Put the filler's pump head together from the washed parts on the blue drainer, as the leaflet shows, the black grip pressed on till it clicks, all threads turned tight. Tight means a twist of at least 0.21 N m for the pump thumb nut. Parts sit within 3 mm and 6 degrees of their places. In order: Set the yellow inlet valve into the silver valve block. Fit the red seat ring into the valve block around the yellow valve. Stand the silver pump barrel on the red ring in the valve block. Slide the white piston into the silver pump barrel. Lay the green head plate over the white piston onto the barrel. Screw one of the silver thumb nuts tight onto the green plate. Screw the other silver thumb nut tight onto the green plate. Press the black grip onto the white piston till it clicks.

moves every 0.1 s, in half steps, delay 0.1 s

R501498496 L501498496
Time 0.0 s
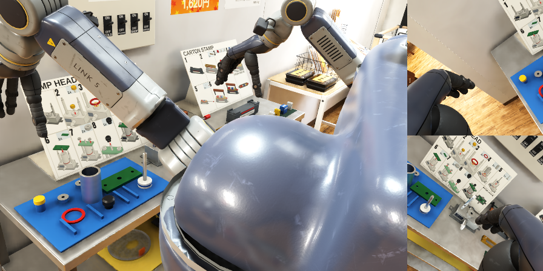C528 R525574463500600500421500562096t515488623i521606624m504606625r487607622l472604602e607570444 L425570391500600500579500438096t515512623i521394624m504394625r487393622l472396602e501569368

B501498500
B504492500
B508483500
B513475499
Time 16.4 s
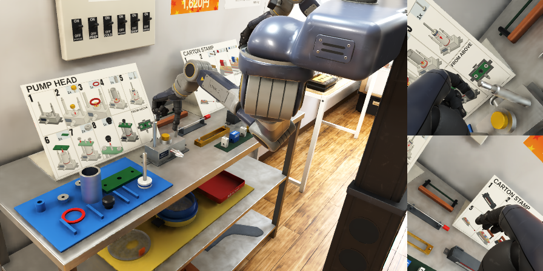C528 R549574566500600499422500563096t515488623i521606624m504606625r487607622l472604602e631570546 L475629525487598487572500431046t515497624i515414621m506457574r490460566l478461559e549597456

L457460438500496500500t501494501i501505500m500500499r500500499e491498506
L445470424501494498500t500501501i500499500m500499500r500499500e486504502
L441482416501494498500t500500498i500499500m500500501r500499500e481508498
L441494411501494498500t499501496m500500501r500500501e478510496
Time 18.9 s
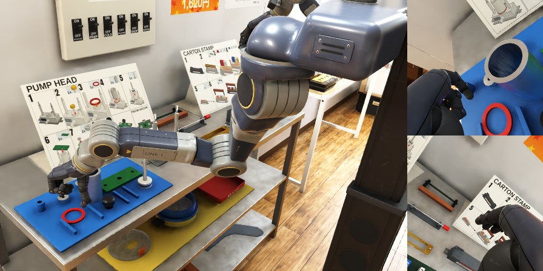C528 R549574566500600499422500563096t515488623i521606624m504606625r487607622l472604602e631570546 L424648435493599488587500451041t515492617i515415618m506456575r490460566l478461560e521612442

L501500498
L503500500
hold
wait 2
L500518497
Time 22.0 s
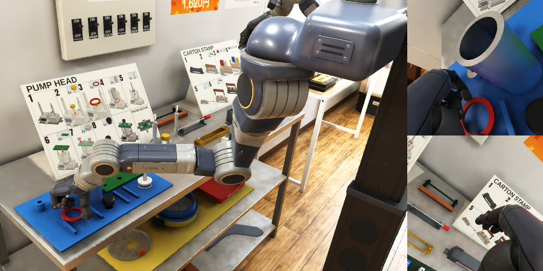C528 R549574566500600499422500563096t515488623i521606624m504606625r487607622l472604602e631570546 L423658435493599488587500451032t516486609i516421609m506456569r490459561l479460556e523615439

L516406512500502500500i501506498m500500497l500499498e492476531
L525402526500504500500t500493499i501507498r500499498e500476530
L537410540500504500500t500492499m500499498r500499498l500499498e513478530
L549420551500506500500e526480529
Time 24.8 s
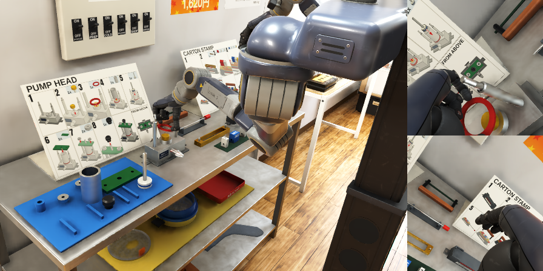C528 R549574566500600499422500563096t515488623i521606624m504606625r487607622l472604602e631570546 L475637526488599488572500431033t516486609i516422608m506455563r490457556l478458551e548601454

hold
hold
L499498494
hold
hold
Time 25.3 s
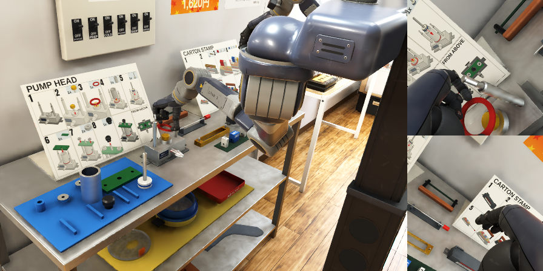C528 R549574566500600499422500563096t515488623i521606624m504606625r487607622l472604602e631570546 L475637526488599488572501431033t516486609i516422608m506455563r490457556l478458551e548601453

L500498497
hold
L500500497
L500508497502500494500
L501516496504500488500
L501520496503500490500e498494506
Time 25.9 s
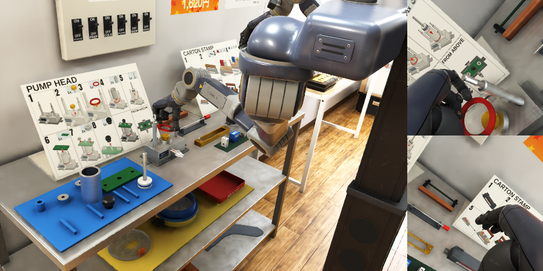C528 R549574566500600499422500563096t515488623i521606624m504606625r487607622l472604602e631570546 L475638526489599489572500431033t516486609i516422608m506455563r490457556l478458551e548601454

L501520496503500492500
L501512498
L500506497
L501510498
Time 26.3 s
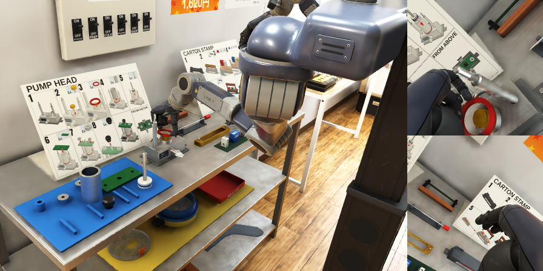C528 R549574566500600499422500563096t515488623i521606624m504606625r487607622l472604602e631570546 L475642525495599491572497431033t516486609i516422608m506455563r490457556l478458551e547601454

L502518497
L501520496
L500516497
L500512497
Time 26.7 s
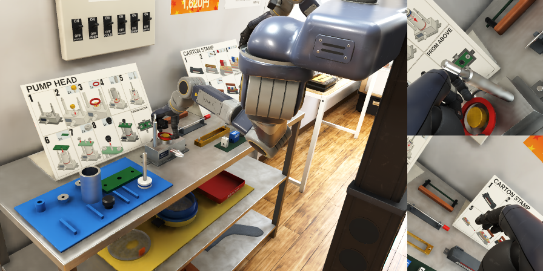C528 R549574566500600499422500563096t515488623i521606624m504606625r487607622l472604602e631570546 L475646525495599490572497431033t516486609i516422608m506455563r490457556l478458551e547602453

L500512497
L500512497
L500510497
hold
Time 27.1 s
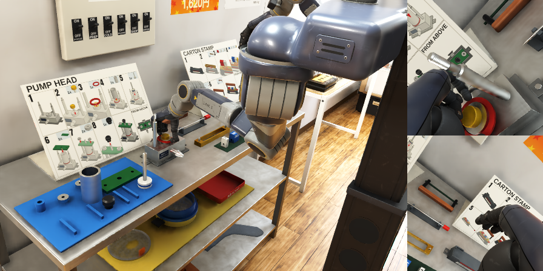C528 R549574566500600499422500563096t515488623i521606624m504606625r487607622l472604602e631570546 L475649525495599491572497431033t516486609i516422608m506455563r490457556l478458551e546603452

L501500498
hold
hold
hold
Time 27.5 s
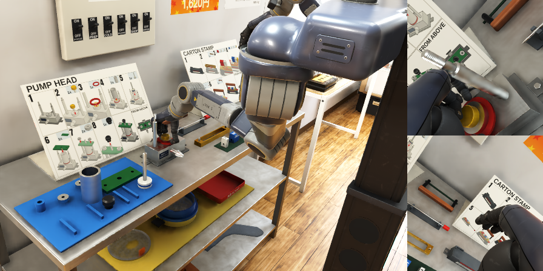C528 R549574566500600499422500563096t515488623i521606624m504606625r487607622l472604602e631570546 L475649526495599491572497431033t515486609i516422608m506455563r490457556l478458551e546603452

hold
L500498497t500496499i500504499
L501494496t501500500i500501500
L501490496t499502503i499498503
L500488497t499502504i500497505
L500488497t500502505i500495508m500500501r500500501l500500501
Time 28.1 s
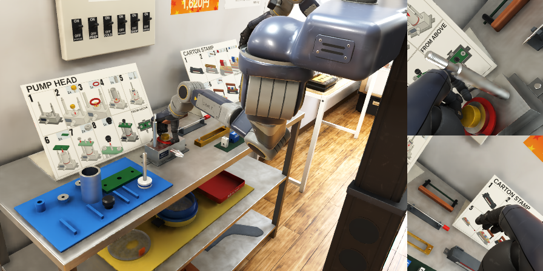C528 R549574566500600499422500563096t515488623i521606624m504606625r487607622l472604602e631570546 L475648525495599491572497431034t515487611i515421610m506455563r490457556l478458551e546603452

L500488497t500502503i500496505m500501505r500502503l501502503
L501484498t500502502m500502507r500502506l501503504
L501482498m500501508r500501504l500501504
L500482497m500500506r500500502l500500503
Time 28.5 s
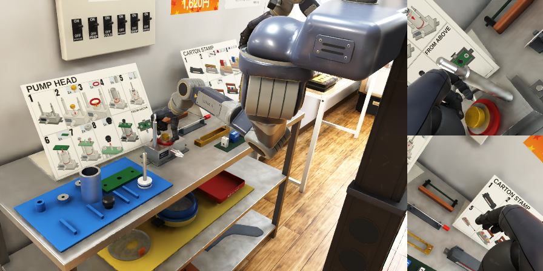C528 R549574566500600499422500563096t515488623i521606624m504606625r487607622l472604602e631570546 L475645525495599491572497431038t515490615i515416616m506457569r490459560l479460555e547602453

L500484497r500500502l500500503
Lm500500502
Lm500500501r500500502
Lr500500502l501500501
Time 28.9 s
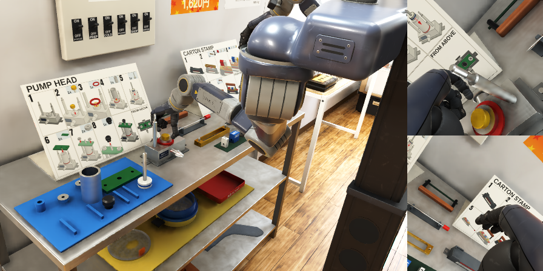C528 R549574566500600499422500563096t515488623i521606624m504606625r487607622l472604602e631570546 L475643525495599491572497431039t515490615i515416616m506457574r490459563l478461558e547602453

Lr500500502l501500501
hold
Lt501502502i500497503m500500504l500500501
Lt501508506i503490507m499495522
Lt501515508i504486508m499473543r500500501
Lt495518505i505483504m500448545r500501501
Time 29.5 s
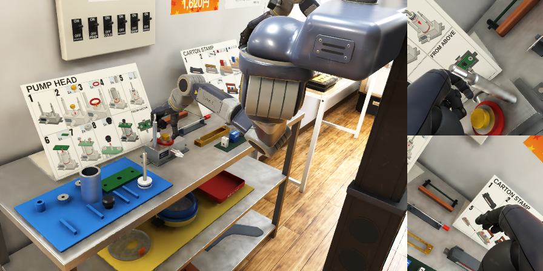C528 R549574566500600499422500563096t515488623i521606624m504606625r487607622l472604602e631570546 L475643526495599491572497431044t516493618i516411620m506457581r490459565l478461559e547602453

Lt500512502i506490501m501444528
Lt501507500i505495500m501465508
Lt502503500i503498500m501482500
Li501499500
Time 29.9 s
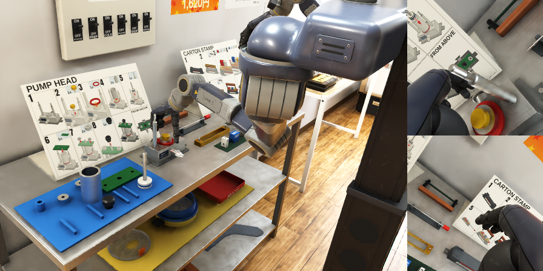C528 R549574566500600499422500563096t515488623i521606624m504606625r487607622l472604602e631570546 L475643526495599491572497431096t515510623i523395624m506400626r490460566l478461560e547602453

hold
Lm500499500
L501492496t500496501i500508501m500505500
L501470496t500489501i500509501m500512500
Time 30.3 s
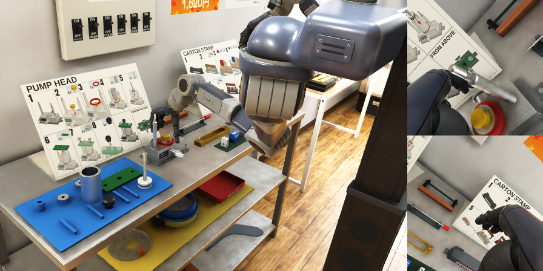C528 R549574566500600499422500563096t515488623i521606624m504606625r487607622l472604602e631570546 L475643525495599491572497431096t515512623i524394624m506394625r490460566l478461560e547602453

L501446498i500508501e507478518
L501432498t500494500i500505500m500505500
L501428496t500497500m500501500
L490436483t500499500m500501500
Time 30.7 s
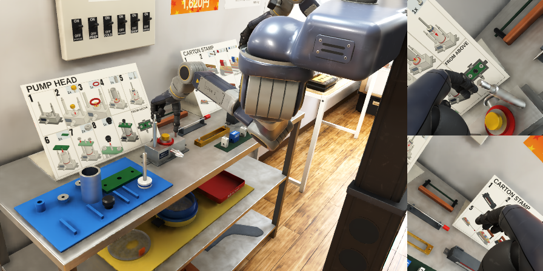C528 R549574566500600499422500563096t515488623i521606624m504606625r487607622l472604602e631570546 L475631526495599491572497431082t515501624i524405625m506405625r490460566l478461560e548598456

L480450467
L465466446501500498500
L454478428e490504500
L448488416504500498500e485508496
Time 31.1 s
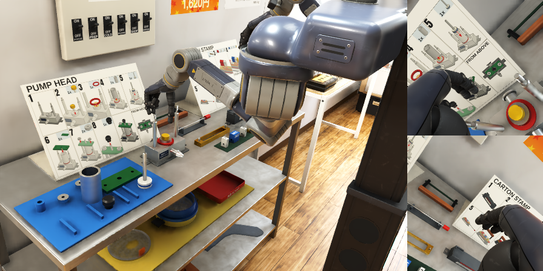C528 R549574566500600499422500563096t515488623i521606624m504606625r487607622l472604602e631570546 L468621515496600491572497431080t515501624i524406625m506405625r490460566l478461560e547596458

L446496412e479512494
L444502411504500498500e472514494
L444508411504500498500e466514495
L443510413504500498500e464514495
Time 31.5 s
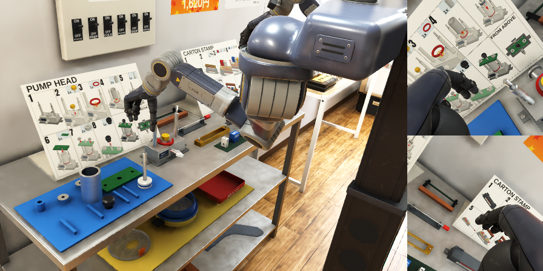C528 R549574566500600499422500563096t515488623i521606624m504606625r487607622l472604602e631570546 L456621496497600495572498430080t515501624i524406625m506405625r490460566l478461560e541600456

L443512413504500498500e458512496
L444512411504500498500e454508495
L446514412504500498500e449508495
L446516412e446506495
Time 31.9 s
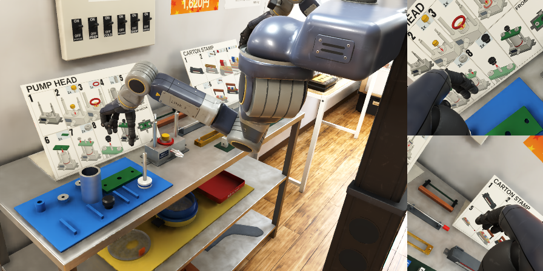C528 R549574566500600499422500563096t515488623i521606624m504606625r487607622l472604602e631570546 L444624477499600498572500430080t515501624i524406625m506405625r490460566l478461560e531602455

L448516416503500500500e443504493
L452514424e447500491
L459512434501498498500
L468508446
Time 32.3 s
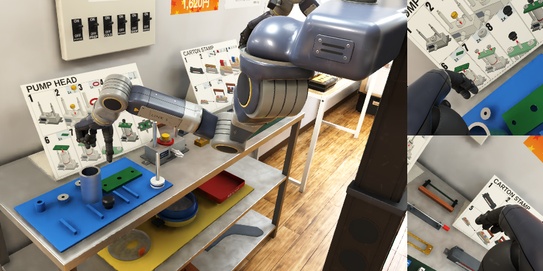C528 R549574566500600499422500563096t515488623i521606624m504606625r487607622l472604602e631570546 L434627462499600499572500430080t515501624i524406625m506405625r490460566l478461560e522602454

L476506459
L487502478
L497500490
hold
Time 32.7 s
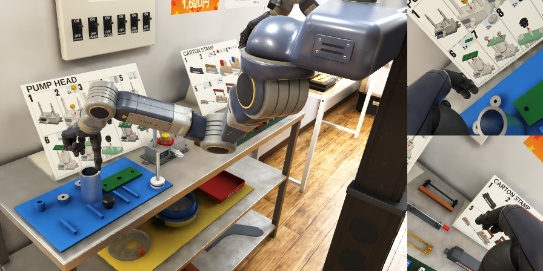C528 R549574566500600499422500563096t515488623i521606624m504606625r487607622l472604602e631570546 L429629456500600499572500431080t515501624i524406625m506405625r490460566l478461560e516602452

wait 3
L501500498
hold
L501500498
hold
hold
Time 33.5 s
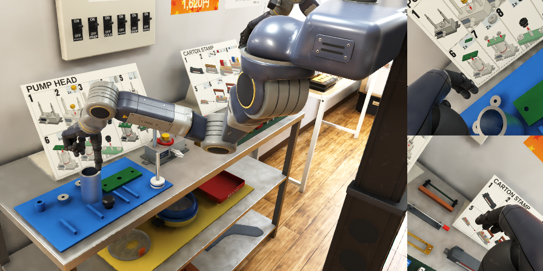C528 R549574566500600499422500563096t515488623i521606624m504606625r487607622l472604602e631570546 L430629456500600499572500431080t515501624i524406625m506405625r490460566l478461560e516602452

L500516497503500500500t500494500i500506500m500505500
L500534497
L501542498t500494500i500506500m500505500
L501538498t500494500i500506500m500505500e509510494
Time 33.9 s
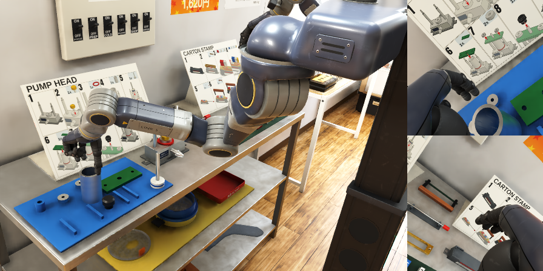C528 R549574566500600499422500563096t515488623i521606624m504606625r487607622l472604602e631570546 L430634456500600500572500431070t515496624i523411625m506410625r490460566l478461560e517604451

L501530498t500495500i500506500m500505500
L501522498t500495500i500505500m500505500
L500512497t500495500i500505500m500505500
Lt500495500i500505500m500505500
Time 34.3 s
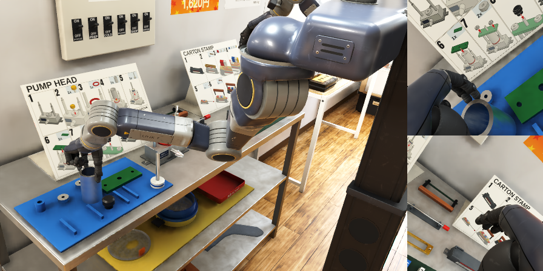C528 R549574566500600499422500563096t515488623i521606624m504606625r487607622l472604602e631570546 L430640456500600500572500431059t515490624i523418625m506415625r490460566l478461560e519606449

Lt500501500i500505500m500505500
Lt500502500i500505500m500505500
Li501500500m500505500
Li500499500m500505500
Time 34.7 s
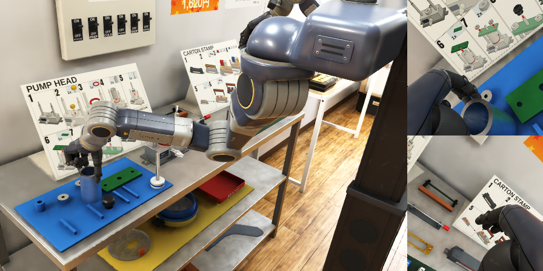C528 R549574566500600499422500563096t515488623i521606624m504606625r487607622l472604602e631570546 L429640456500600500572500431053t515490624i524423625m506422625r490460566l478461560e519606449

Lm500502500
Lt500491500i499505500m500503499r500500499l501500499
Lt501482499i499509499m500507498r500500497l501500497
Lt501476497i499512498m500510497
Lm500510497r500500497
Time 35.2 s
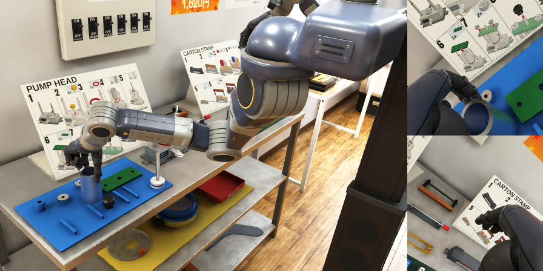C528 R549574566500600499422500563096t515488623i521606624m504606625r487607622l472604602e631570546 L430640456500600500572500431049t515488625i523424625m506424625r490460564l479461558e519606449

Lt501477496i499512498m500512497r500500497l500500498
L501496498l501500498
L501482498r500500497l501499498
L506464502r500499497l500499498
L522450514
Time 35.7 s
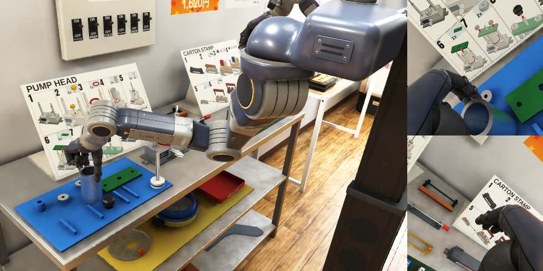C528 R549574566500600499422500563096t515488623i521606624m504606625r487607622l472604602e631570546 L430639456500600500572500431048t515488624i524424625m506424625r490460561l479460555e519606450

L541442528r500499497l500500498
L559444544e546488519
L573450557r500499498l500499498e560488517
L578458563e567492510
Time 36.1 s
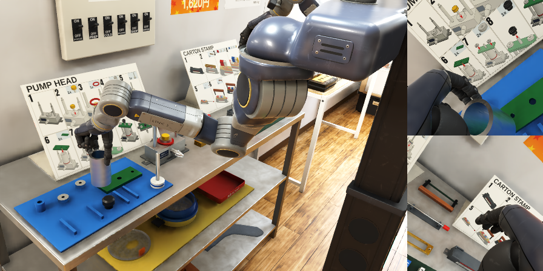C528 R549574566500600499422500563096t515488623i521606624m504606625r487607622l472604602e631570546 L438627462500600500572501431048t515488624i524424625m506424625r490459557l479460553e525604453

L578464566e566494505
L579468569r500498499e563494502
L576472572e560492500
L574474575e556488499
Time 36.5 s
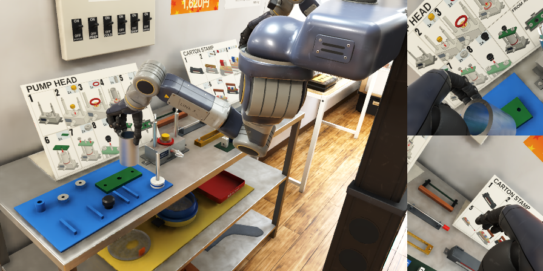C528 R549574566500600499422500563096t515488623i521606624m504606625r487607622l472604602e631570546 L457619480500600500572501431048t515488624i524424625m506424625r490458556l478459551e543603453

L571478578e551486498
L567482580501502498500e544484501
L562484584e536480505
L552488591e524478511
